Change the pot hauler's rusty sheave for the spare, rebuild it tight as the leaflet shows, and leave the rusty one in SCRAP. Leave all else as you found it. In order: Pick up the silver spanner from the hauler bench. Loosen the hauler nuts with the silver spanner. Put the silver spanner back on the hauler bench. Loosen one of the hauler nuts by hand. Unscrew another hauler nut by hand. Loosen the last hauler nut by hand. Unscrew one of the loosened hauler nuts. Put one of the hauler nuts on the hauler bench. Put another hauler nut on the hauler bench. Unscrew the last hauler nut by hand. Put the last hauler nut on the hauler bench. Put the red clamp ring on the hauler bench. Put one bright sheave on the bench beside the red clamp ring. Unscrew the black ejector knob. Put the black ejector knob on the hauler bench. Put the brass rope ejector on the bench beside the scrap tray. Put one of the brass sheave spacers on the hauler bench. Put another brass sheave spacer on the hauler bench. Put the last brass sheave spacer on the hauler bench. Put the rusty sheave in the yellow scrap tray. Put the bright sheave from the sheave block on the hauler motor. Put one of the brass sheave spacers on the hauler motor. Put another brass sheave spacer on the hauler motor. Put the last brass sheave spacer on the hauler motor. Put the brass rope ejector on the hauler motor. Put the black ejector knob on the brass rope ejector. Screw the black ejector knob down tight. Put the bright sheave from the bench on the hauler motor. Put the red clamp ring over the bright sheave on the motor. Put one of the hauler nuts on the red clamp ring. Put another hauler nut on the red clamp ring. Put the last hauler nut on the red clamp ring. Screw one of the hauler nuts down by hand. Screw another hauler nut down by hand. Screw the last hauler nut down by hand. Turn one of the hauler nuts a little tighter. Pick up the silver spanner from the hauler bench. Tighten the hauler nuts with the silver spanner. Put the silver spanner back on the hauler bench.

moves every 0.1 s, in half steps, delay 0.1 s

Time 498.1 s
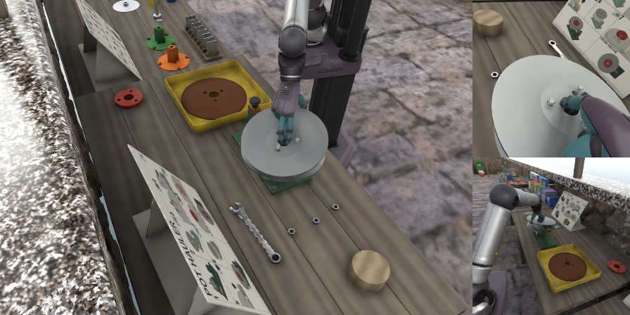C547 R548689460533594506454521414095t518510610i519623615m504619616r490541561l479540556e552610567

R503508504495504527500
R505510505494506536500
R507512507491506542500m500502500
R507514507490508546500i502501499
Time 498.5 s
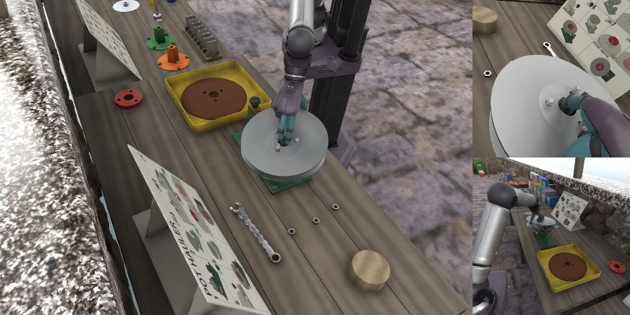C547 R547690460522598503451513414095t517511610i521623615m504619616r490541561l479540556e555608568

R507522507481508544500m500502500
R505522507476506539500m500502500
R505516505480502526500m500502500
Rm500502500
